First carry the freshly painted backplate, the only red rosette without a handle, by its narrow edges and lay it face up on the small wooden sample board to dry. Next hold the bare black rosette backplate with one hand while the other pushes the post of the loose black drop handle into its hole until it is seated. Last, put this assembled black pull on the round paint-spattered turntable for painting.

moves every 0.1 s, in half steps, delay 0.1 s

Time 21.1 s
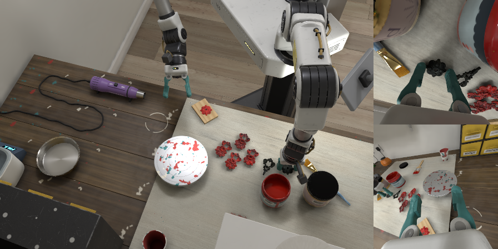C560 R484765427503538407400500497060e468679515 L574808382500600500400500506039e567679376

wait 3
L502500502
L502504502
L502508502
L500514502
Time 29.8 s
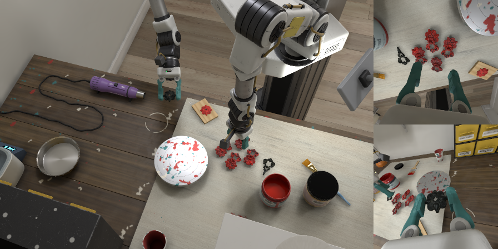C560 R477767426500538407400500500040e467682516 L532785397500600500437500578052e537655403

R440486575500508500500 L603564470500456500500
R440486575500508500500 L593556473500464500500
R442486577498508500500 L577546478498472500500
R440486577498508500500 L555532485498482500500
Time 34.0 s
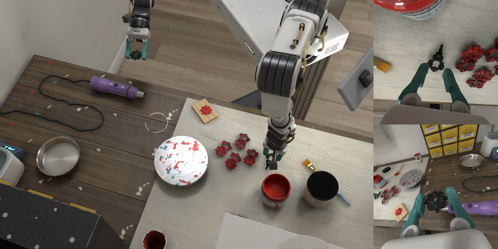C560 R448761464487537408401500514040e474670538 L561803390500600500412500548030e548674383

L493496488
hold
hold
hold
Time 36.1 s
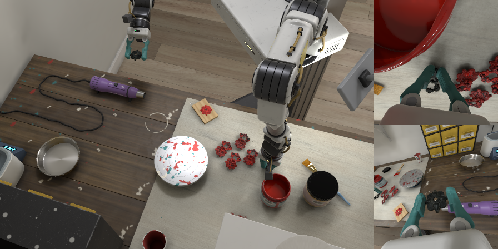C560 R448761464487537408401500514040e474670538 L557809383496600492412500548005e546680381

L502500500
hold
hold
L502498504500498500500
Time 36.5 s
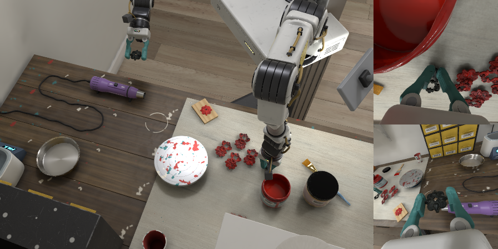C560 R448761464487537408401500514040e474670538 L557809383496600492412500548004e546680381

L504498508500496500500
L509496520504492500500
L514496533506488498500
L517496545508484498500
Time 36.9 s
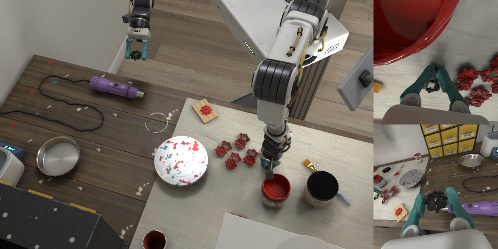C560 R448761464487537408401500514040e474670538 L557809384496600493411500546004e546680381

L517498553508482496500
L509500560508484498500
L500500564506488498500
L488498567504492498500
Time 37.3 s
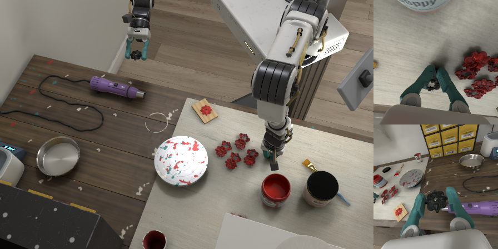C560 R448761464487537408401500514040e474670538 L560809394499600498406500535004e545681381

L478498571
L472498574
L470498574
L466500570
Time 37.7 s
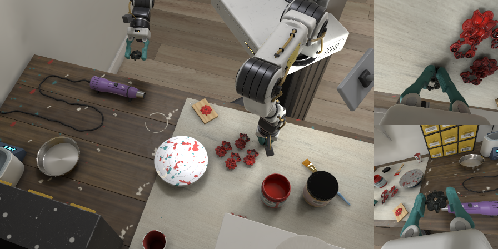C560 R448761464487537408401500514040e474670538 L556809407500600500405500532004e536684386

L459500562
L449500551
L442498541
L434498532
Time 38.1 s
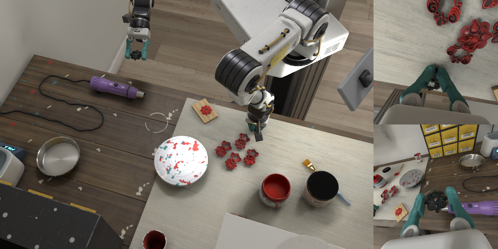C560 R448761464487537408401500514040e474670538 L548809420500600500405500532004e525687394

L429498526
L431500522
L439500521
L453498517
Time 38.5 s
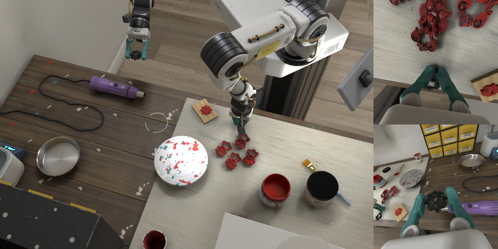C560 R448761464487537408401500514040e474670538 L535809425500600500405501532004e518683405

L471498512
L486498505
hold
hold
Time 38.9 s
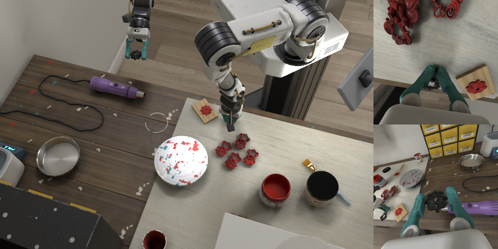C560 R448761464487537408401500514040e474670538 L528809428500600500405500532004e515682411

hold
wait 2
L504500498
hold
hold
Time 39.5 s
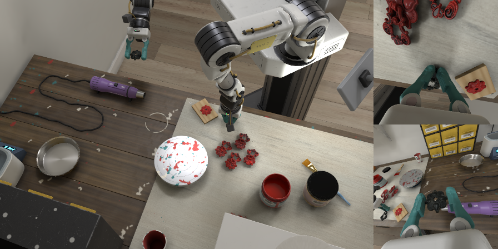C560 R448761464487537408401500514040e474670538 L527809428500600500405500532004e515682410

hold
L502498504
L504498508
L507498516
L509500520
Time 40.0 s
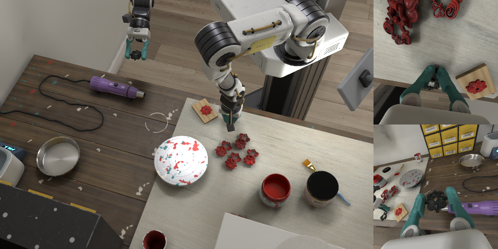C560 R448761464487537408401500514040e474670538 L528809428500600500405500532004e515682410

L509500520
L507500516
L505498510
L502498506500500500509
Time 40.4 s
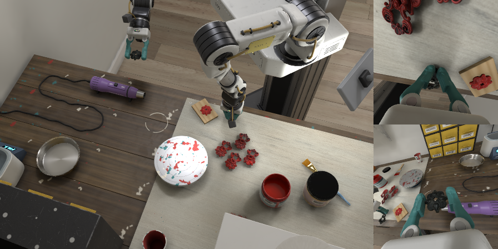C560 R448761464487537408401500514040e474670538 L529809432500600500405500532004e514683412

hold
hold
hold
hold
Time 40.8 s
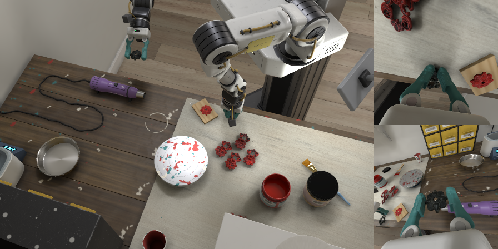C560 R448761464487537408401500514040e474670538 L529809433500600500405500532014e514683413

hold
L502500500500500500505
hold
L502496500
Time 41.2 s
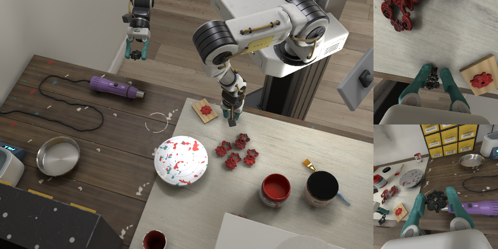C560 R448761464487537408401500514040e474670538 L529809433500600500405500532020e514683413

L502488500
L504480504500500502513
L509480516
L512484527500500500517
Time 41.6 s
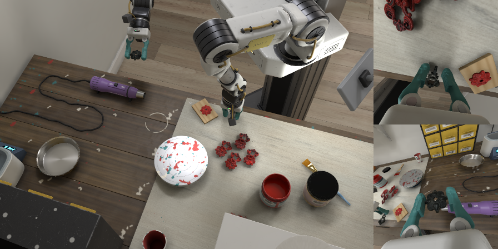C560 R448761464487537408401500514040e474670538 L529808433500600500405500532024e514681413

L516488541
L517492547500498500511
L516494543
L512496531
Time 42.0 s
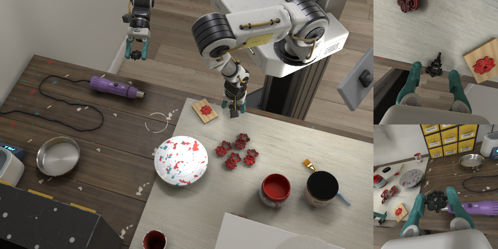C560 R448761464487537408401500514040e474670538 L532804440500600500405500532058e512680417

L509496516
hold
hold
hold
